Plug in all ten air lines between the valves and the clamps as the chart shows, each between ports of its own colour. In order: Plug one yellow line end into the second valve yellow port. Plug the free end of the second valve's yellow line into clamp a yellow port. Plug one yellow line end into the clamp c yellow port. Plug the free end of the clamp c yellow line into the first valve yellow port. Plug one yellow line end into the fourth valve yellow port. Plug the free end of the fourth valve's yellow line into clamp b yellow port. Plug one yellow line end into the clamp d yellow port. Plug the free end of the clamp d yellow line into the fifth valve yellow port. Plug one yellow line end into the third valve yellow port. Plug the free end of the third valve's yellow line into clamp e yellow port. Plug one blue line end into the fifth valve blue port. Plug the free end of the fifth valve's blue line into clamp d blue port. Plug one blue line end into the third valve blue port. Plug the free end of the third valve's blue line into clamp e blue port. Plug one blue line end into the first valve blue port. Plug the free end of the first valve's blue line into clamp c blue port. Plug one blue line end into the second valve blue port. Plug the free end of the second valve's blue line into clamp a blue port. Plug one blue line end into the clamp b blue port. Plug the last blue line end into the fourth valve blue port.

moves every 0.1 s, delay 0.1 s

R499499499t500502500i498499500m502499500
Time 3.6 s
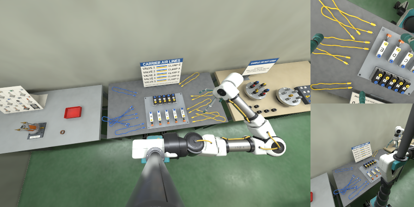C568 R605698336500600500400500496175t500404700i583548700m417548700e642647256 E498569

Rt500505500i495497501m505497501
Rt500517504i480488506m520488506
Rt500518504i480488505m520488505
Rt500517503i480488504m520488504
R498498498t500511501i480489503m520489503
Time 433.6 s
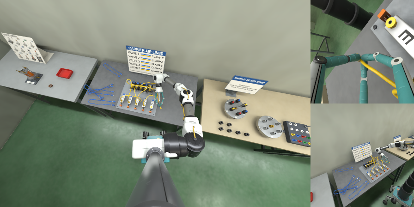C568 R511764351508562422502579562002t500489699i505501699m499506698e558690342 E498569

Rt500494500i503503500m494499501
Rt500495499
Rt500495499
Rt500497500i501502501
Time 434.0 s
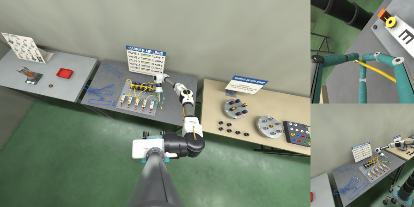C568 R511764351508562422502579562008t500485698i507503699m493505699e558690342 E498569

Rt500499501
hold
hold
R499499499
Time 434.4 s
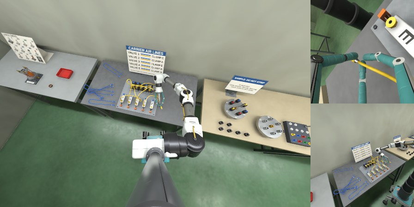C568 R511764351508562422502579562010t500483699i507504700m493505699e558690342 E498569

hold
hold
Rt500492501i499499500m502498500
hold
Rt500492500
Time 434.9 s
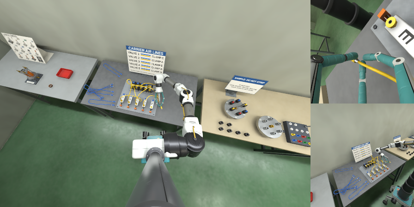C568 R511764351508562422502579562011t500479699i506504699m494504699e558690342 E498569

Rt500494500
Rt500496500
hold
hold
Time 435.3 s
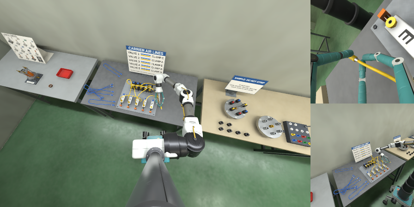C568 R511764351508562422502579562016t500471699i506503700m494504699e558690342 E498569

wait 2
R500501498500497499500e493496502
R502503498500494498500e486494505
R504505499500490497500
R506506499500487496500
R507508499500485495500
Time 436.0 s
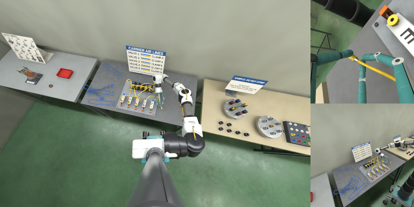C568 R512766351515561422499579562015t500471699i506503700m494504699e553688343 E498569

R507508498500485495500
R506507498500487496500
R505505499500489497500
hold
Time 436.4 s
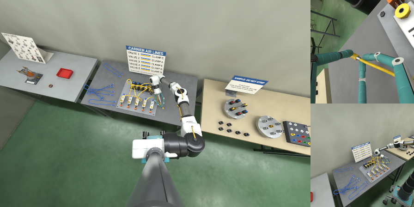C568 R516768351529560425494579561016t500471699i506503700m494504699e548688343 E498569

R501500499
R500499499501499499500i499500500
hold
hold
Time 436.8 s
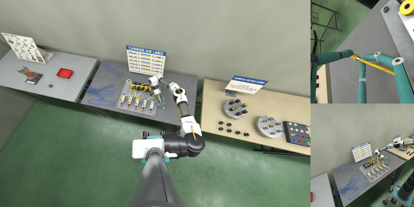C568 R517769351534559427492579560016t500471699i506503700m494504699e546688343 E498569

R499500498500500500500
R500504498500501503500
R502510498500502506500
R504515498499503508500
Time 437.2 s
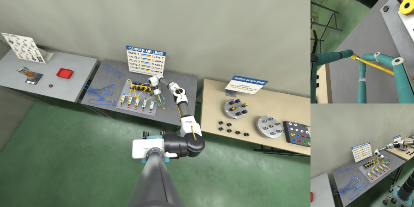C568 R517770351533560427491579561015t500471699i506503700m494503700e547689343 E498569

R504517498499504508500
R503517498499504508500
R503515498499503507500
R503510498499502505500
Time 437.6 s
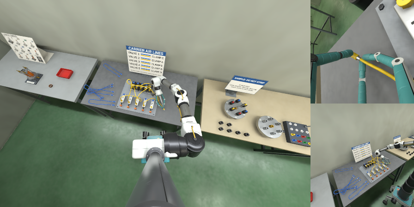C568 R518776351524562425486579560015t500471699i506503700m494503700e550692341 E498569

hold
hold
hold
hold
